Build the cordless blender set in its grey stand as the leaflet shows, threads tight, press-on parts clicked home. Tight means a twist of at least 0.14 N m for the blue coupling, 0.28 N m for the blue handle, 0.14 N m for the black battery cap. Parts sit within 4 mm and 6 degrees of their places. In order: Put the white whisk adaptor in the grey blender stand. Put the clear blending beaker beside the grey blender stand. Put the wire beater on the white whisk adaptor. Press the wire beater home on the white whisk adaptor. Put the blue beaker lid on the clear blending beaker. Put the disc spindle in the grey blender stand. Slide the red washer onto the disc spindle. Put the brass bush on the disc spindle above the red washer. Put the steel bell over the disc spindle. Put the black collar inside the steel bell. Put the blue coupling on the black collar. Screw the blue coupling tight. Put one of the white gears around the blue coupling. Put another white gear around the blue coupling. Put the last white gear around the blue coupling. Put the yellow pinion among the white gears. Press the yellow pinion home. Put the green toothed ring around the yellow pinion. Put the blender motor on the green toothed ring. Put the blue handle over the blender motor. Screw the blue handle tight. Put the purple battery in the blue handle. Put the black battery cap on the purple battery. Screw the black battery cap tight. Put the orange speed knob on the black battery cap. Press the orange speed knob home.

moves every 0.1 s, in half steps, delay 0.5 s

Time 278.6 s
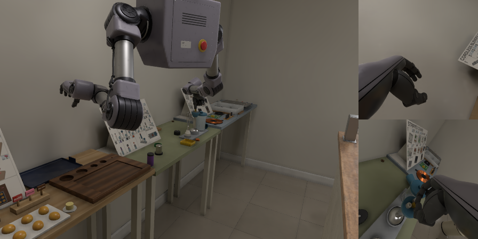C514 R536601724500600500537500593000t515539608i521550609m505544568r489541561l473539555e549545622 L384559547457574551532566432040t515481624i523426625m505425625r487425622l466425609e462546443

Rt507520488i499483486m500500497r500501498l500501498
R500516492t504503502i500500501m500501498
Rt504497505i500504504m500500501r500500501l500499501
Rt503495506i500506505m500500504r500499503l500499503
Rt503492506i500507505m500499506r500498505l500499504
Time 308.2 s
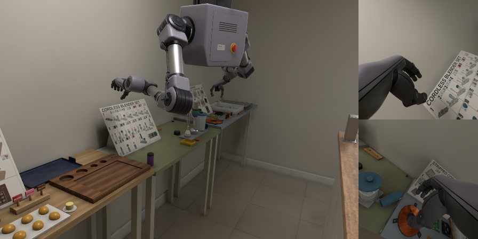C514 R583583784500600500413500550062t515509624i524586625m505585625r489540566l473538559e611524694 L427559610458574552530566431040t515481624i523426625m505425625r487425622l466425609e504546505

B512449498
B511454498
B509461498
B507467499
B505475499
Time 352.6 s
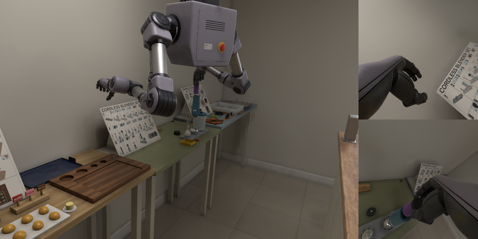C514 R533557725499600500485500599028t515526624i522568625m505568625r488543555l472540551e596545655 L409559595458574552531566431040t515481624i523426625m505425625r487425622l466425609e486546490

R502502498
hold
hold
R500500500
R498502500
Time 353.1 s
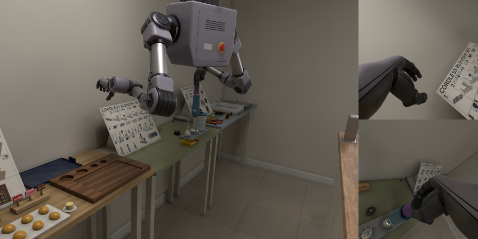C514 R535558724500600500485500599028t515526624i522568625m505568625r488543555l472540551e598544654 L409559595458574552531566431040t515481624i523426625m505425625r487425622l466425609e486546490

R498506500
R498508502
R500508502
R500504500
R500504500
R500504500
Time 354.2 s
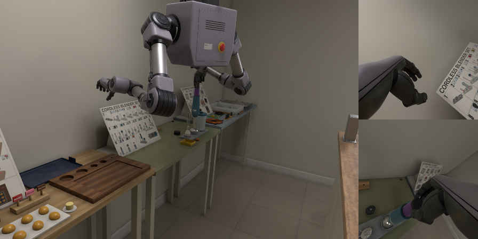C514 R534561724500600500485500599028t515526624i522568625m505568625r488543555l472540551e597546652 L409559595458574552531566431040t515481624i523426625m505425625r487425622l466425609e486546490

hold
hold
R500514500
R500530500
R500540500
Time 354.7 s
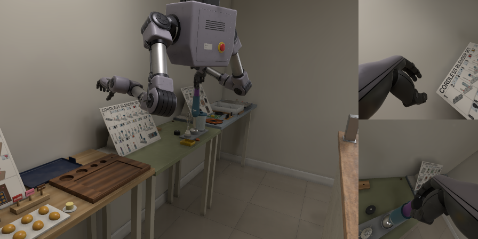C514 R535562724500600500485500599028t515526624i522568625m505568625r488543555l472540551e597546651 L409559595458574552531566431040t515481624i523426625m505425625r487425622l466425609e486546490

R500538500
R500532500
R500524500
hold
R500504500t504531489i499483495m500484494
Rt501511498i500494499m500494499
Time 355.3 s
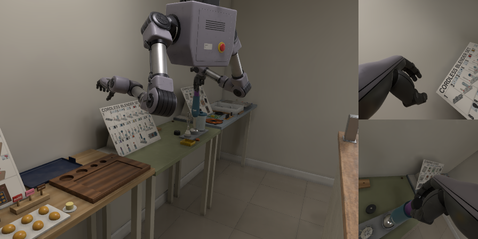C514 R534567724500600500485500599028t515526624i522568625m505568625r488543555l472540551e595549648 L409559595458574552531566431040t515481624i523426625m505425625r487425622l466425609e486546490

Rt500499500i500501500m500501500
hold
Ri500501500
Rt500500499i500501500m500501500
Rt500498500i500503500m500503500
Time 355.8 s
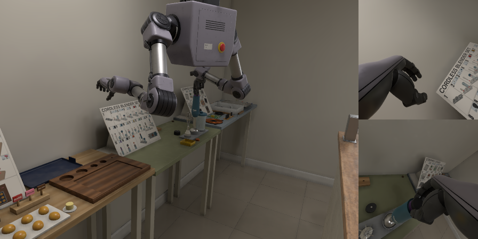C514 R535573724500600500485500599028t515525624i522568625m505568625r488543555l472540551e594551645 L409559595458574552531566431040t515481624i523426625m505425625r487425622l466425609e486546490

Rt500493500i501506500m500507500r500499503l500499502
Ri501506500m500507500r500497506l500499504
Rt500496500i500503500m500503500r500498507l500499505
Rt500499500m500499500r500499506l500499505
Rt500501500r500500504l500499504
Rr500500503
hold
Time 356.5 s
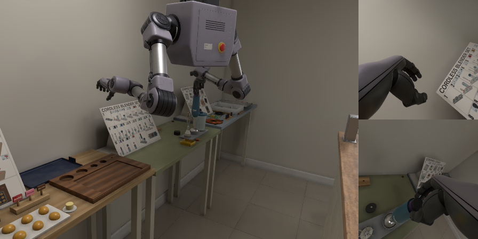C514 R535573724500600500485500599038t515520624i523573626m505574626r488543556l472539552e594551645 L409559595458574552531566431040t515481624i523426625m505425625r487425622l466425609e486546490

Rl500500501
R496498499500502500500
R480488498500504500500
R458480495502506500500t500499500i500501500m500502500
R430500491500512500500t500495500i500505500m500505500
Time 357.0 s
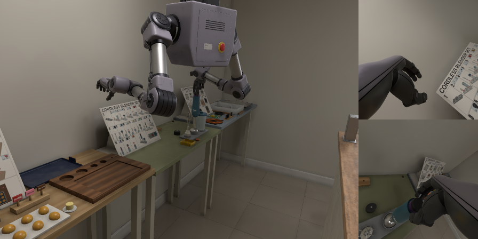C514 R534573724500600500485500599044t515517624i523576626m505576626r489540566l473538559e594551645 L409559595458574552531566431040t515481624i523426625m505425625r487425622l466425609e486546490

R412530490500518500500t500492500i501508500m500508500
R407556486500522500500t500492500i501507500m500507500
R419572489500522500500
R440588491500522498500
R458600495500522498500
R476606497500522500500
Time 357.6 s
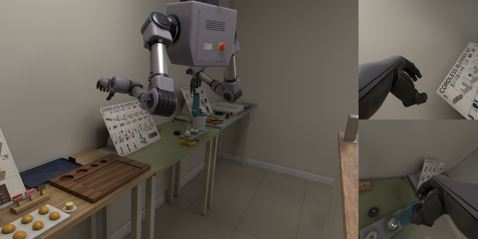C514 R527571723500600501491499600047t515516624i523578626m505578626r489540566l473538560e576558642 L409559595457574552531566431040t515481624i523426625m505425625r487425622l466425609e486546490

R490610498502522500500
R498612500502522500500
R498612500500522502500
R500604500500520502500
R500596500502518500500
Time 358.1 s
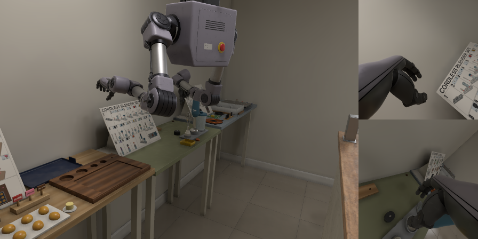C514 R507591721500600500511500599062t515508624i524585626m505585626r489540566l473538560e547562629 L409559595457574552531566431040t515481624i523426625m505425625r487425622l466425609e486546490

R502578500502514500500
R500562500500510500500
R502530500
hold
hold
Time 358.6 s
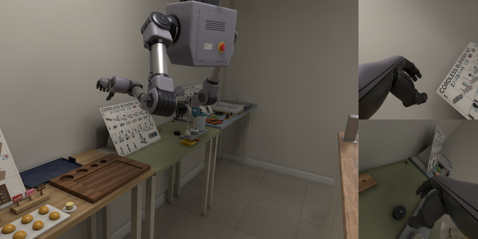C514 R506620721500600500530500595062t515508624i524585626m505585626r489540566l473538560e543562629 L409559595457574552531566431040t515481624i523426625m505425625r487425622l466425609e486546490

R500502500
hold
R500500500
hold
hold
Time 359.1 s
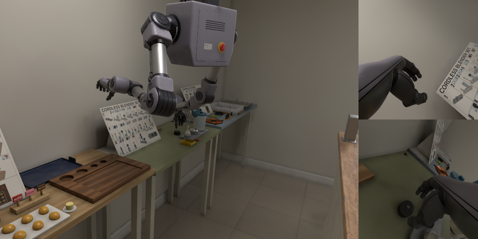C514 R506633720500600500537500593062t515508624i524585626m505585626r489540566l473538560e540561632 L409559595458574552531566431040t515481624i523426625m505425625r487425622l466425609e486546490

R493518503
R489534504
R489542504
R493542503t500503500i500499500m500498500
R498536502t500506500i500496500m500495500
R498524500m500495500
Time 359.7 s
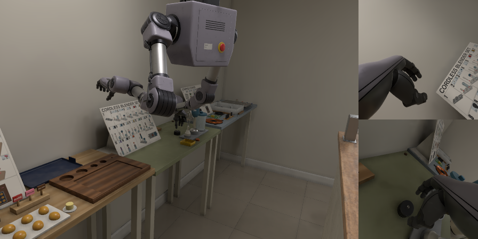C514 R506633720500600500537500593062t515508624i524585626m505585626r489540566l473538560e540561632 L409559595458574552531566431040t515481624i523426625m505425625r487425622l466425609e486546490

R500514498t500505500i500496500m500494500
Rt500504500i500495500m500494500
Rt500504500i500495500m500494500
Rt500504500i500495500m500494500
Rt500499500i499494500m500499500
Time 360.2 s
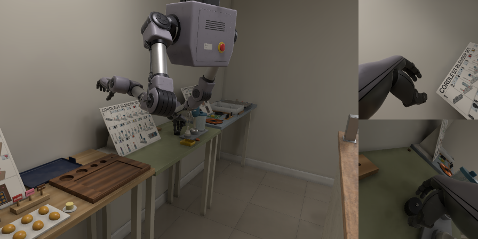C514 R504643721500600500537500593057t515511624i524583626m505583626r489540566l473538560e535558638 L409559595458574552531566431040t515481624i523426625m505425625r487425622l466425609e486546490

R500500502i499494500m500500499
Rt500502500i500499500m500498499
Rt502520497i500493498m500490497r500500499l500500499
Rt503535491i499486496m500483495r500500497l500500497
Rt504543484i498479494m500479492
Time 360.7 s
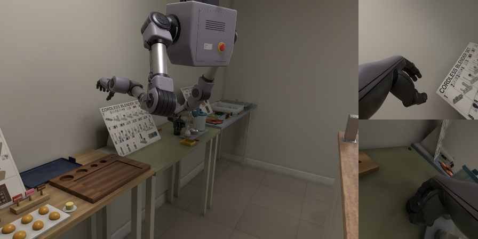C514 R504645721500600500537500593044t515516624i523576626m505575626r489540566l473538560e535558639 L409559595458574552531566431040t515481624i523426625m505425625r487425622l466425609e486546490

Rt504542485r500500497l500500498
Rt504539486r500500497l500500498
Rt504531491i499484496m500482494l500500498
Rt504530491m500483494r500500497l500500498
R500500498l500501498
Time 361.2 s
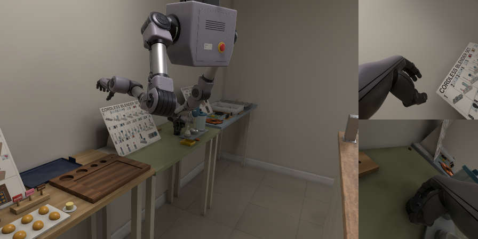C514 R504645721500600500537500593040t515518624i523573625m505573625r489540564l473538558e535557639 L409559595458574552531566431040t515481624i523426625m505425625r487425622l466425609e486546490

Rr500501497l500501498
hold
Rr500501498l500501498
hold
hold
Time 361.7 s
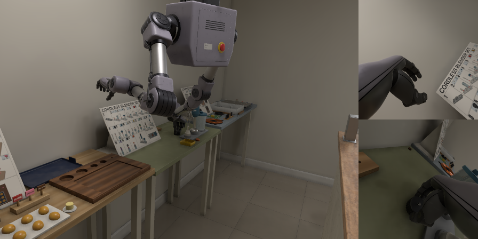C514 R504645721500600500537500593040t515518624i523573625m505573625r489541559l473538554e535558639 L409559595458574552531566431040t515481624i523426625m505425625r487425622l466425609e486546490

R500472500500490500500r500501499l500501499
R500444500500480500500
R500430498500472500500
R500430500500466500500t504535489i499483495m500481493
R500428500500464500500t504539487i498480495m500479493
R502426500500462500500t504538488i499481495m500480493
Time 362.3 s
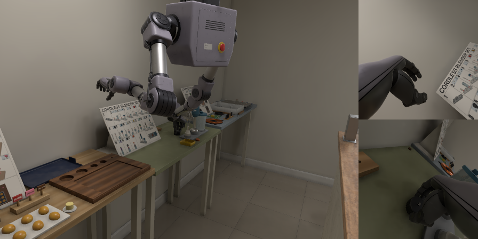C514 R504644721500600500537500593040t515518624i523573625m505573625r488542556l472540551e535558639 L409559595458574552531566431040t515481624i523426625m505425625r487425622l466425609e486546490

R500428500500462500500t504539487
R500428502500462500500t505542484i498479494m500478491
R500430500500464500500
R500428500500464500500
R500428500498462500500
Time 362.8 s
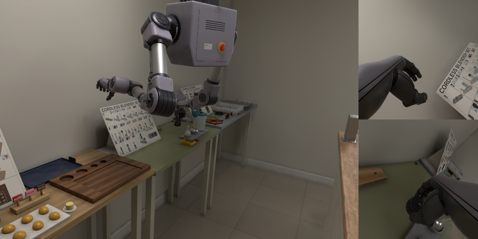C514 R504625721500600500509500600039t515518624i523572625m505573625r488543555l472540551e544562629 L409559595458574552531566431040t515481624i523426625m505425625r487425622l466425609e486546490

R500426502498462500500
R502428502500462500500
R502428500500462500500
R500430500498464500500
R500434502498468500500
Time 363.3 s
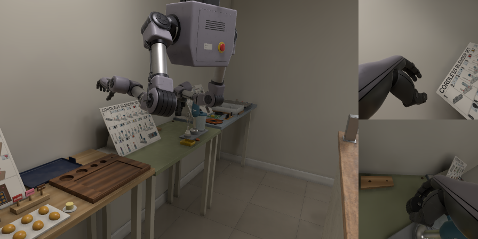C514 R504606721500600501475499597039t514519624i523572625m505573625r488543555l472540551e552563628 L409559595458574552531566431040t515481624i523426625m505425625r487425622l466425609e486546490

R500460502498480500500
R500484500
Rt505539487i498480495m500479492
R500502500500500502500t504531491i499485496m500483494
Rt504530491
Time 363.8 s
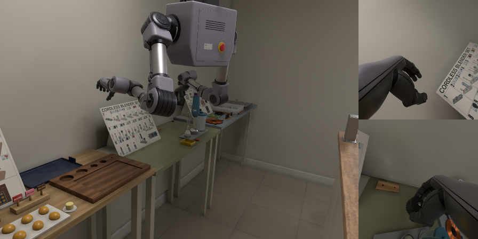C514 R504587721500600501443500582039t514519624i523572625m505573625r488543555l472540551e560562635 L409559595458574552531566431040t515481624i523426625m505425625r487425622l466425609e486546490

hold
R500500500 B499500500
B491502500
B477505500
B462507499
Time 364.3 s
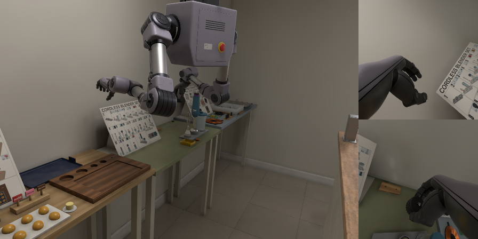C514 R504583721500600500438500578040t515518624i523572625m505573625r488543555l472540551e563561639 L409559595458574552531566431040t515481624i523426625m505425625r487425622l466425609e486546490

B451509499
B445510499
B446510499
B454508499
B468506499
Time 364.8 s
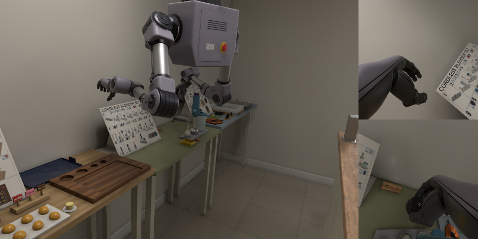C514 R506583716499600500438500579040t515518624i523572625m505573625r488543555l472540551e565561635 L412559590458574552531566431040t515481624i523426625m505425625r487425622l466425609e488546486

B484503500
hold
hold
hold
hold
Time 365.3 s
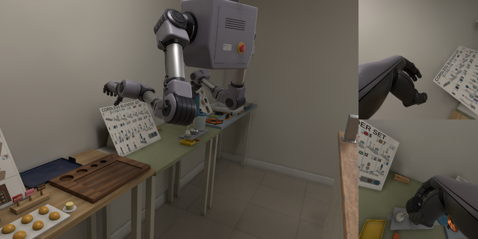C514 R521584692500600500438500579040t515518624i523572625m505573625r488543555l472540551e579561612 L426559567458574552531566431040t515481624i523426625m505425625r487425622l466425609e501546463

hold
hold
R500474500500484500500
R500450500500470500500t502531492i499485497
R502436509500462500500t502533490i499484496m500482493
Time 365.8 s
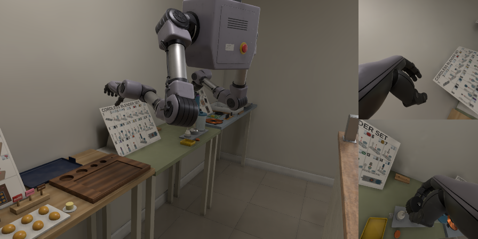C514 R522583691500600500438500579040t515518624i523572625m505573625r488543555l472540551e581561609 L427559565458574552531566431040t515481624i523426625m505425625r487425622l466425609e503546460

R506440511500462500500t503537488i499482495m500480492
R510444522500462500500t505541486i499480495m500478492
R513452534500462500500t505542484i498479494m500477491
R517460545500462500500
R520470549500462502500
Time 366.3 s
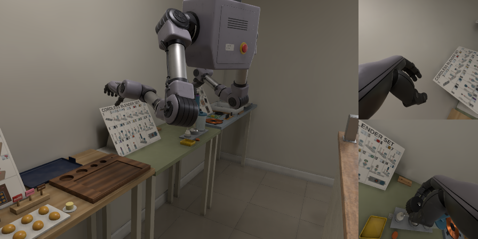C514 R522577691500600500428500570040t515518624i523572625m505573625r488543555l472540551e584559612 L427559565458574552530566431040t515481624i523426625m505425625r487425622l466425609e503546460

R521480554500464502500
R520488558500464500500
R520492558500464500500
R523496556500462500500
R524496558500464500500
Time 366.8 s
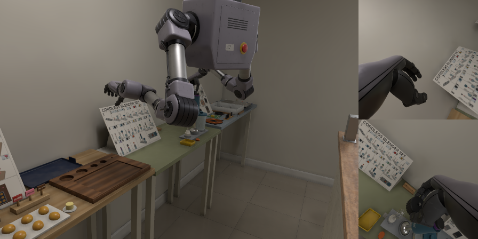C514 R526564700500600500407500537039t514518624i523572625m505573625r488543555l472540551e596546634 L427559565458574552530566431040t515481624i523426625m505425625r487425622l466425609e503546460

R521500556500464500500
R518506551502470500500
R514512540502476500500
R510510521500488498500t506542485
R503504507500496498500
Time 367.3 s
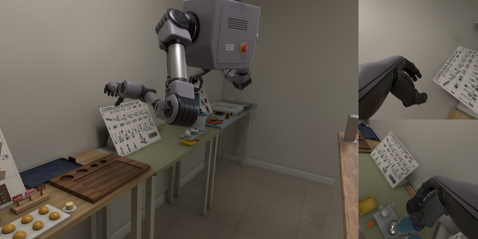C514 R531562714500600500400500507039t514518624i523572625m505573625r488543555l472540551e593537645 L427559565458574552530566431040t515481624i523426625m505425625r487425622l466425609e503546460

Rt506539487i499481495m500478492
Rt505532491i499485496m500482493
Rt504531492i499486497m500483494
hold
R500500502
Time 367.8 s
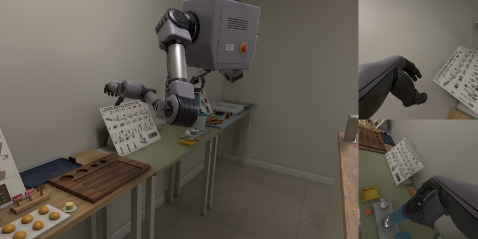C514 R535564724499600500401499486039t514518624i523572625m505572625r488543555l472540551e583528655 L427559565458574552530566431040t515481624i523426625m505425625r487425622l466425609e504546460

hold
hold
hold
R500502500
R500504500
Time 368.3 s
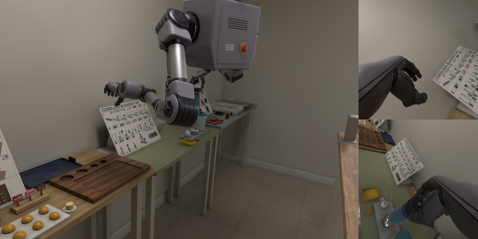C514 R535564724500600500401500486040t515518624i523572625m505572625r488543555l472540551e583528655 L427559565458574552531566431040t515481624i523426625m505425625r487425622l466425609e503546460

R500506500
R500508500
R500506500
R500504500
R500504500
R500506500
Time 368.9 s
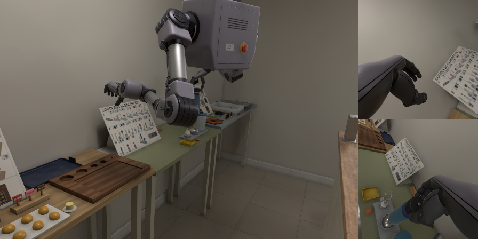C514 R535564724500600500401500486040t515518625i523572625m505572625r488543555l472540551e582528655 L427559565458574552530566431040t515481624i523426625m505425625r487425622l466425609e503546460

hold
R500504500
R500504500
R500508500
R500508500
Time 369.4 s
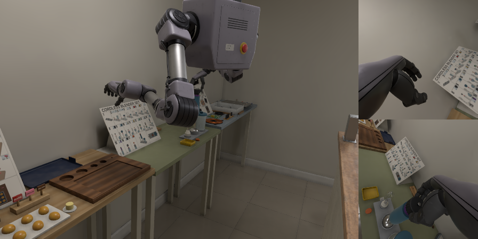C514 R535566724500600500401500486040t515518625i523572625m505572625r488543555l472540551e582528654 L427559565458574552530566431040t515481624i523426625m505425625r487425622l466425609e503546460

R500508500
R500508500
R500510500
R500508500
R500506500
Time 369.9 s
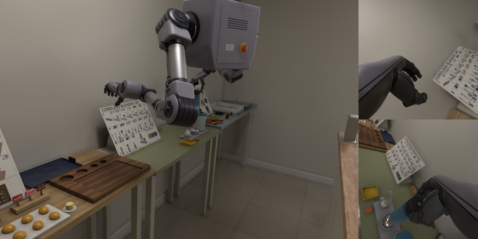C514 R535567724500600500401500486040t515518625i523572625m505572625r488543555l472540551e582529654 L427559565458574552530566431040t515481624i523426625m505425625r487425622l466425609e503546460

R500504500
hold
hold
hold
hold
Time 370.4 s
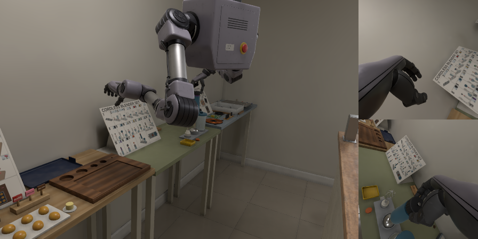C514 R535570724500600500401500486040t515518625i523572626m505572625r488543555l472540551e581529654 L427559565458574552530566431040t515481624i523426625m505425625r487425622l466425609e503546460

hold
R500504500
R500508500500506500500
R502508498500542500500
R502508498500580500500t503535489i499483496m500481493
R503508497500600500500t503539487i499481495m500479492
R498508498500604500500t504543484i499479494m500477491
R498508498500604500500
R500508498500604500500
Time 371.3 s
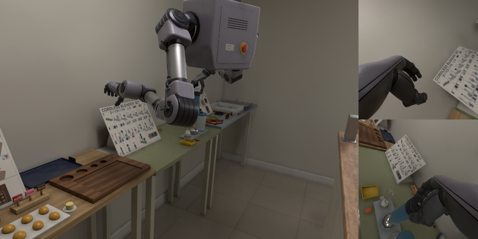C514 R535570724500600500401500488040t515518624i523572626m505572625r488543555l472540551e582530653 L427559565458574552530566431040t515481624i523426625m505425625r487425622l466425609e503546460

R500508500502606500500
R500508500500606500500
R500508498500606500500
R502508498500606498500
R502508498500606498500
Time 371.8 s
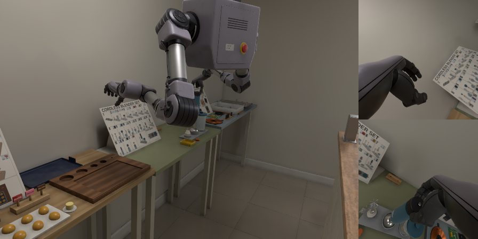C514 R535570724501600500425500566039t514518624i523572625m505572625r488543555l472540551e591542640 L427559565458574552531566431040t515481624i523426625m505425625r487425622l466425609e503546460

R500508498498606498500
R500508498498606498500
R500508498498604498500
R502508498500606498500
R503506497498600498500
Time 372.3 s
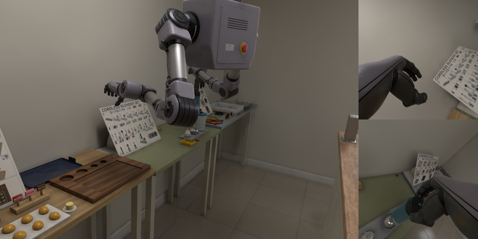C514 R535571725499600500510500600039t513518624i523572625m505572625r488543555l472540551e570550632 L427559565458574552531566431040t515481624i523426625m505425625r487425622l466425609e504546460

R503506497498564498500t507543484
R503506497498524498500
hold
hold
R500502500t505533490i499485496m500483493
